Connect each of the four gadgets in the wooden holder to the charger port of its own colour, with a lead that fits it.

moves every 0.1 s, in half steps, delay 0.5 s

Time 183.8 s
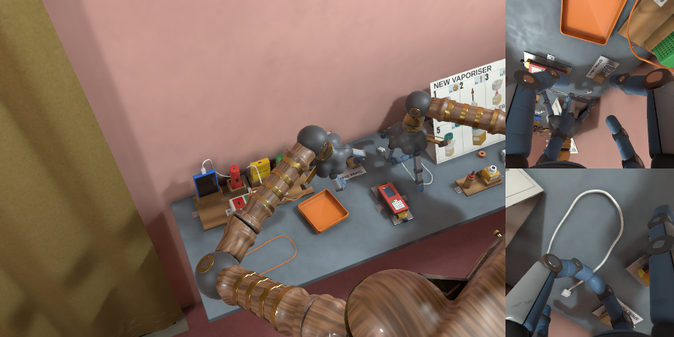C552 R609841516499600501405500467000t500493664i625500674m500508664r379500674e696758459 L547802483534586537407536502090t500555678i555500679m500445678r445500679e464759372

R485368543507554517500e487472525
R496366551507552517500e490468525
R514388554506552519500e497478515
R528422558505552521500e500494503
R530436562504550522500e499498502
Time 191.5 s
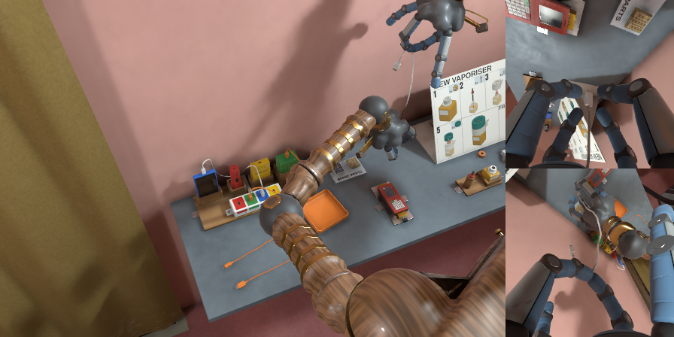C552 R593720515462593500413465464000t500493664i625500674m500508664r384500677e700706473 L595809510539586532408536515041t500531678i530500678m500470678r470500679e501752406

Lt500496500i496500500m500505500r505500500
L501500496502500501500t500496500i496500500m500505500r504500500
Lt500496500i496500500m500505500r504500500
Lt500496500i496500500m500505500r505500500
Lt500496500i496500500m500505500r505500500
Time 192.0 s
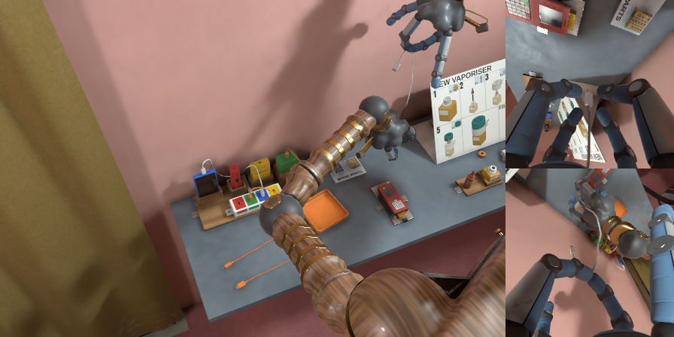C552 R593720515462593500413465464000t500493664i625500673m500508664r384500677e700706473 L595809510539586532408536515039t500529679i529500679m500471679r472500679e501752406

Lt500496500i496500500m500505500r505500500
Lt500496500i495500500m500505500r505500500
Lt500496500i495500500m500505500r505500500
Lt500496500i495500500m500506500r505500500
Lt500496500i495500500m500506500r506500500
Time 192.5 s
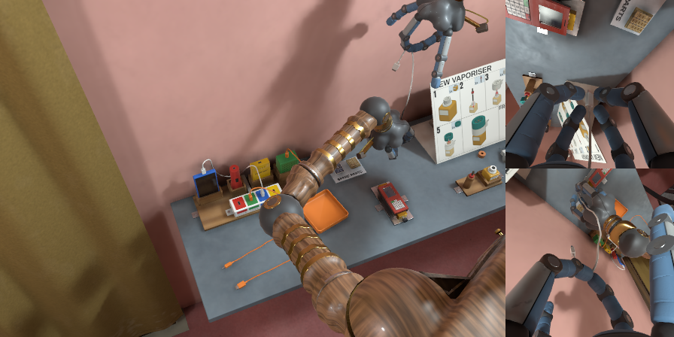C552 R593720515462593500413465464000t500493664i625500673m500508664r384500677e700706473 L595809510538586533408535515025t500522679i523500679m500478679r478500679e501752406

Lt500496500i495500499m500506499r506500499
Lt500495500i499500499m500501499r501500499
Lt500495500
Lt500497500
Lt500493495i485500493m500516492r516500492
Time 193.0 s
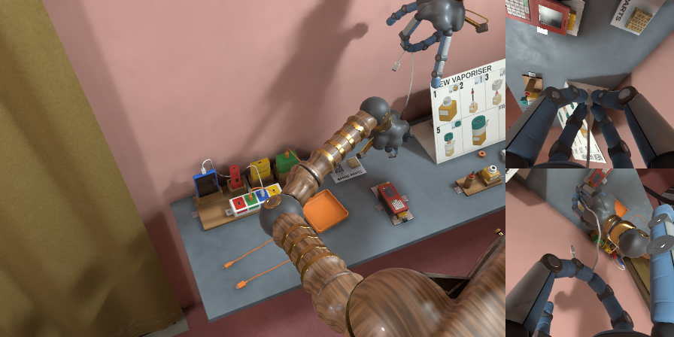C552 R593720515462593500413465464000t500493664i625500673m500508664r384500677e700706473 L595809510538586533408535515011t500516679i517500679m500485680r485500680e501752406

Lt500486490i474500485m500528483r528500483
Lt500480485i468500478m500534476r534500476
Lt500480486m500531478r532499477
hold
R501498496 L496494495
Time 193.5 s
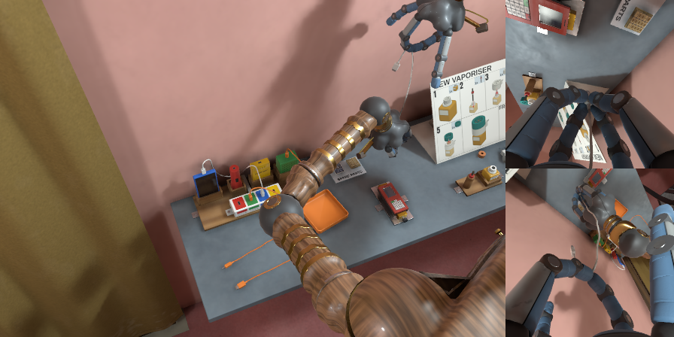C552 R593720515462593500413465464000t500493664i625500673m500508664r384500677e700706473 L595809510538586533408535515006t500511679i517500679m500486679r485500680e501752406

R511506495503502500500 L486480495500498500500
R522514493504504501500 L471464497
R535524492504508501500 L455446495500496500500
R546532490507510500500 L441430493500494500500e460470499
R556542490509514501500e553540462 L431412494498494499500e454458500
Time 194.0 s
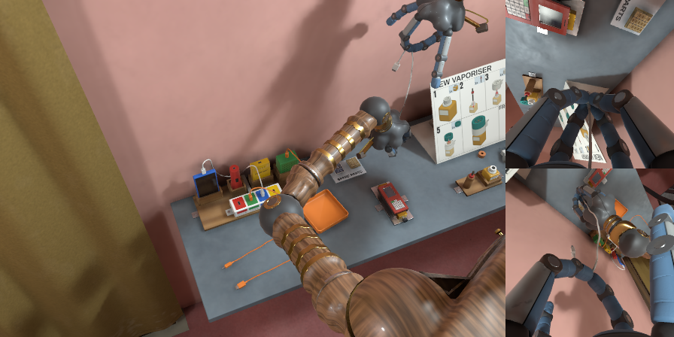C552 R593720515462593500413465464000t500493664i625500673m500508664r384500677e700706473 L595809510538586533408535515002t500510678i514500678m500489678r488501679e501752406

R563552490509516501500e561550450 L429398494498494499500
R563562490510518502500e558558445 L434388493500494500500
R558574490512518504500e552572439 L444384493499494502500
R547582489512518504500e542576439 L459376493497494500500
R528588488510518502500 L477372491498494499500
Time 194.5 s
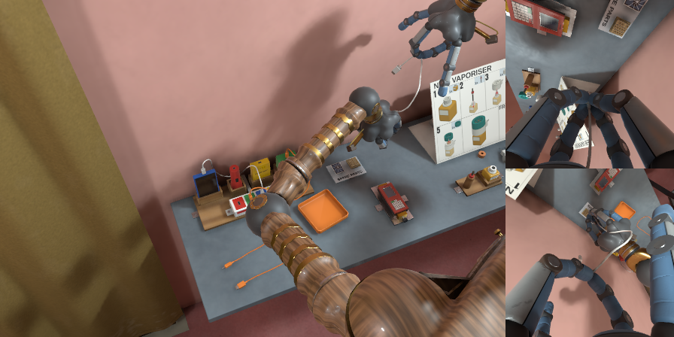C552 R602727515462592508411466469000t500493664i625500673m500508664r384500677e707712468 L584796509537586534407535512002t500510678i514500678m500489678r488501679e493748404

R501590488510516502500 L494372491500494500500
R478588490509512501500 L508372491e512426525
R456582489506510502500 L527374489500498500500e523420530
R442574489504508501500 L540378489e535420534
R438562488 L552384488e543426532
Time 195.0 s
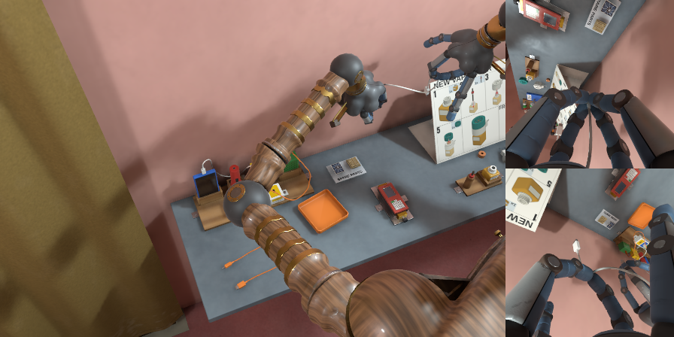C552 R618747513462589524408466481000t500493664i626500673m500508664r384500677e724729451 L569764508535587536407535505002t500510678i514501678m500489678r488501679e482734404

R438548491502502501500 L560394488500500500500e550428533
R447536492 L558410490
R456528494 L548426490
R467518494 L536444491
R476512493t500506494i505500497m500490492 L522466493
